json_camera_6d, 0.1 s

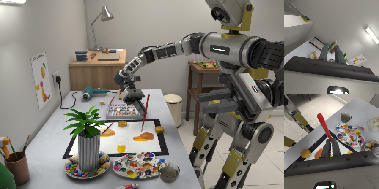R 5 83 1016, 51 79 -35, -59 3 -81, 8. L 140 20 497, -99 14 -9, -16 -74 66, 22. Base. Camera 572, 0 -94 -34
{"right": {"position": [0.005, 0.083, 1.016], "rotation": [0.628, -0.612, -0.481, -0.591, 0.027, -0.806], "gripper": 0.008}, "left": {"position": [0.140, 0.020, 0.497], "rotation": [-0.021, -0.663, -0.748, -0.164, -0.736, 0.657], "gripper": 0.022}, "base": [0.000, 0.000, 0.000]}

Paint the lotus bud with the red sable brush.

{"right": {"position": [0.007, 0.116, 0.964], "rotation": [0.685, -0.631, -0.363, -0.560, -0.138, -0.817], "gripper": 0.000}, "left": {"position": [0.140, 0.020, 0.497], "rotation": [-0.021, -0.663, -0.748, -0.163, -0.736, 0.657], "gripper": 0.022}, "base": [0.000, 0.000, 0.000]}
